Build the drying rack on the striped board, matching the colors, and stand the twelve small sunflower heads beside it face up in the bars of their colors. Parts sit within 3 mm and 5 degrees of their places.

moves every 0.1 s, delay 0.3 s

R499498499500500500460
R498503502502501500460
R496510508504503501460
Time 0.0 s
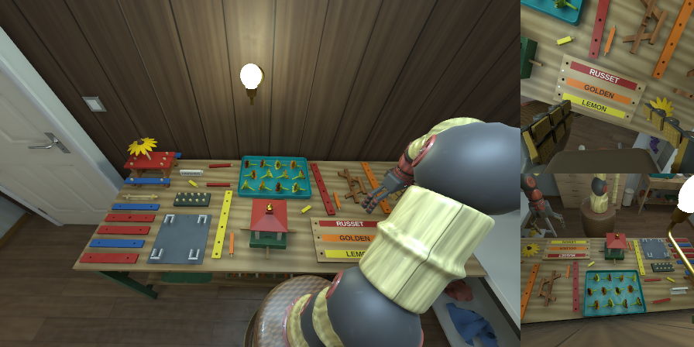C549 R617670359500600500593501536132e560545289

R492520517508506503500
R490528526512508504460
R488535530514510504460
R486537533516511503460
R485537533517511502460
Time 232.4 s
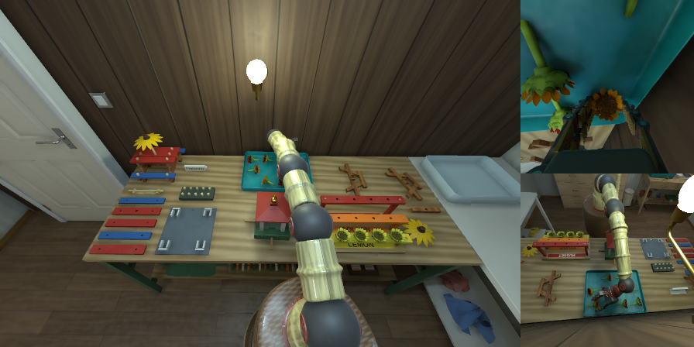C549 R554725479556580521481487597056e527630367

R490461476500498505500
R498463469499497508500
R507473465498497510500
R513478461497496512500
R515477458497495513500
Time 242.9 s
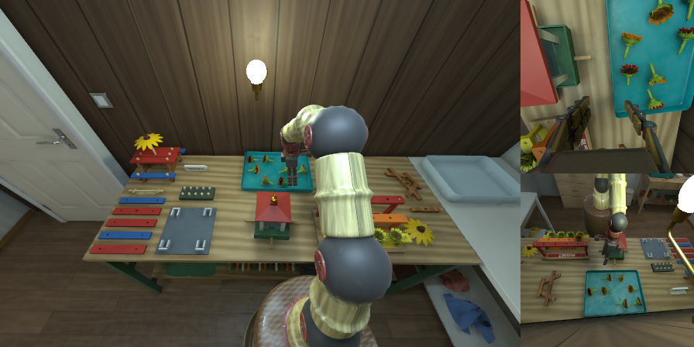C549 R533692416520598504509494599070e527565330

R457517524497505489500
R458516524497505489500
R461515523497505490500
R464514522498505490500
R473515517498504492500
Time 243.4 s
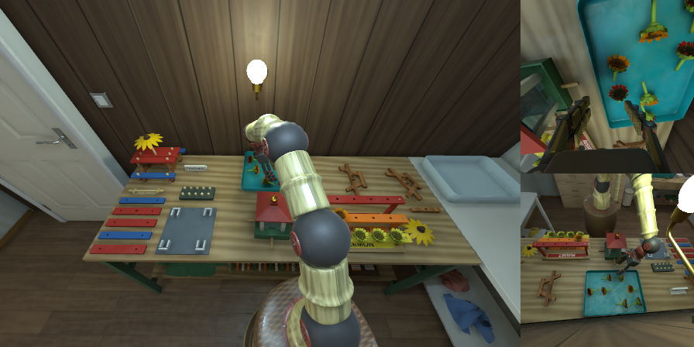C549 R510702429542591494517499598070e508589348

R482517511498503494500
R495515506499502497500
R503512501500501499500
R506506499
R504503498
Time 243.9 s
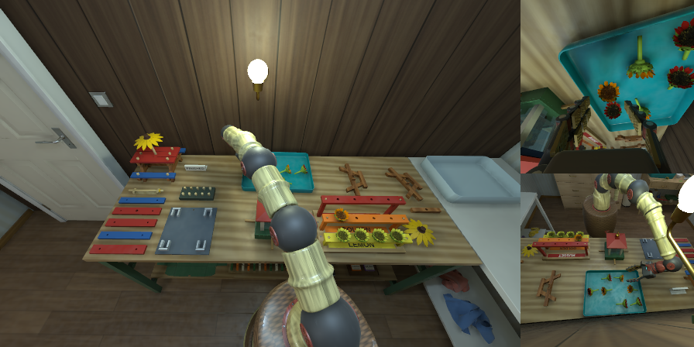C549 R494712438555582485526501597070e497617357

hold
hold
hold
hold
hold
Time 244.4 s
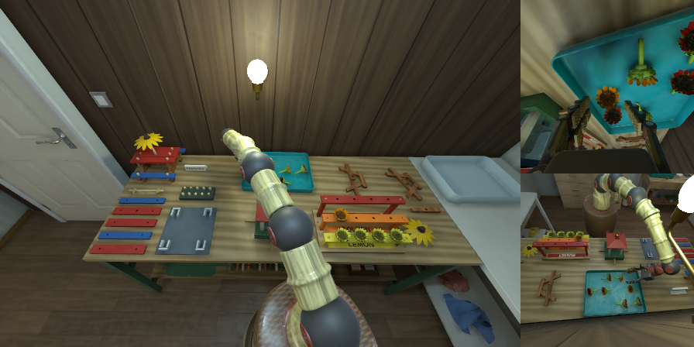C549 R495714439555582485526500597070e496619358

hold
R503498499
R504498498
hold
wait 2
Re498520502
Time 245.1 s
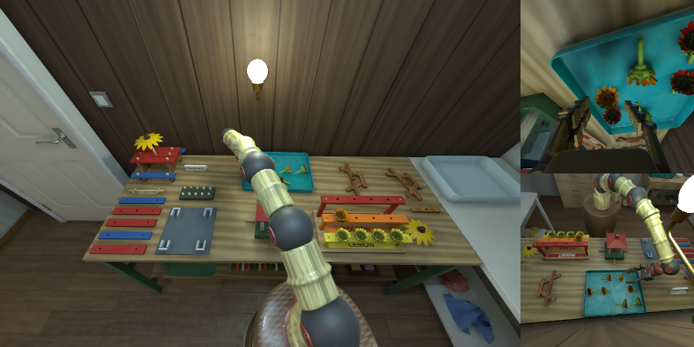C549 R496714439555582485526500597070e497618358

hold
Re498519502
hold
hold
R506506497500500500497
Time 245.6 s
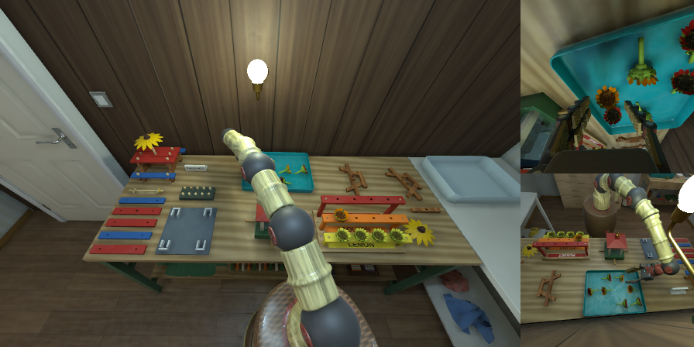C549 R496714439555582485526500597070e497619357

R512514496
R516520495
R515519495500501500500
R513515495
R509511497
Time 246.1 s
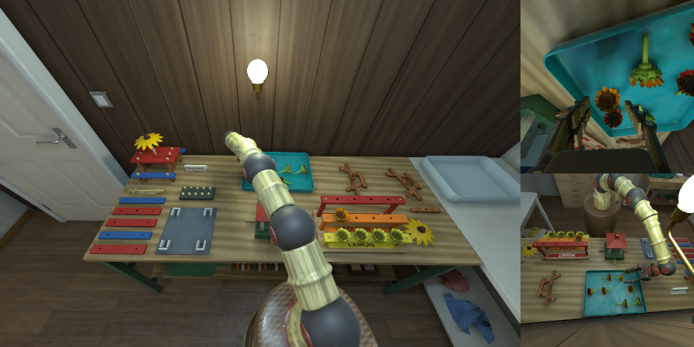C549 R499720438555582485526500597069e499620358

R505504498
R503501498
hold
hold
R501499499500500500485
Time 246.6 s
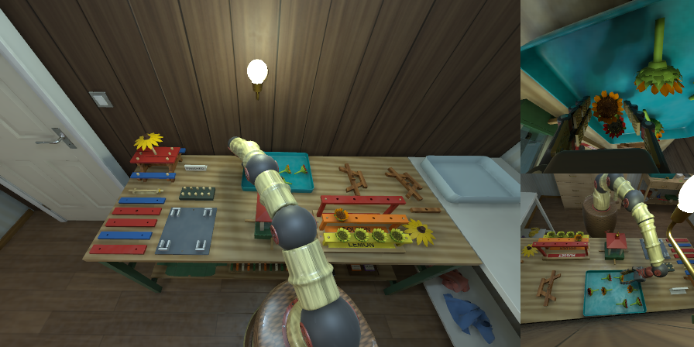C549 R503725437555582484527500596067e500622358

Re499515500
hold
hold
hold
hold
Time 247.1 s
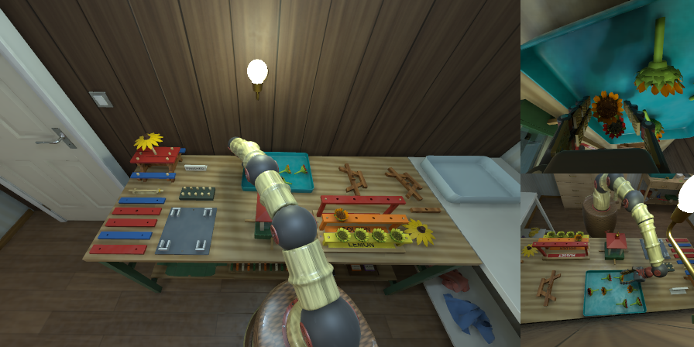C549 R503726437555582484527500596064e500622358

hold
hold
R502498498501500500496
hold
R501498499500500500500
hold
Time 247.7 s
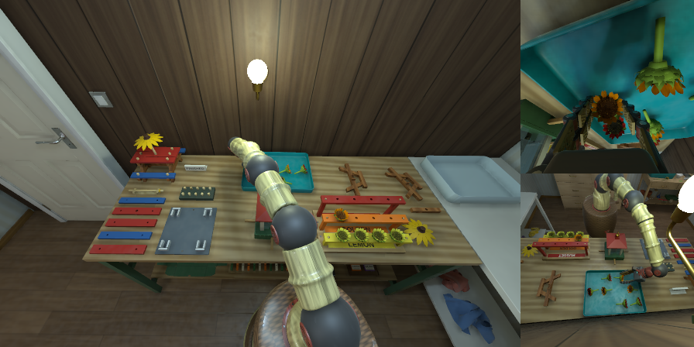C549 R503726437555582485527500596056e500622358

R501499499
hold
hold
R497490500
R494480500500501500500
R498466497501505502500
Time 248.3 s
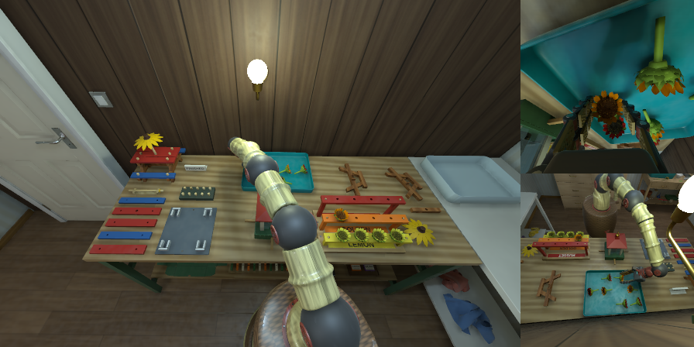C549 R503726437555582485527500596056e500622358

R507459491501509504500
R521460485502514506500
R533469480502517507500
R539476478503518507500
R539477478503517506500
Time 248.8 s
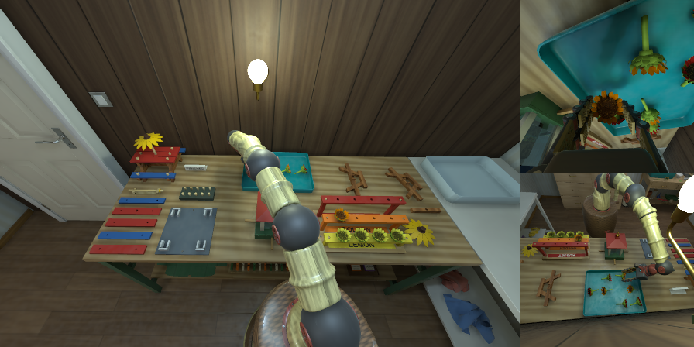C549 R504712435551584481535499594056e505608355

R538477478503517506500
R538477478504518506500
R538477478505518505500
R538477478505517505500
R537477478505517505500
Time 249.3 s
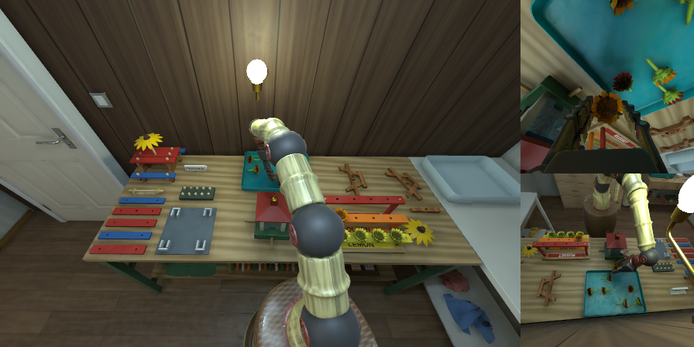C549 R525698423531591474566500575056e522587348

R537477479505517504500
R537477479505517503500
R537477479506517503500
R537477479506517503500
R537477479506517503500
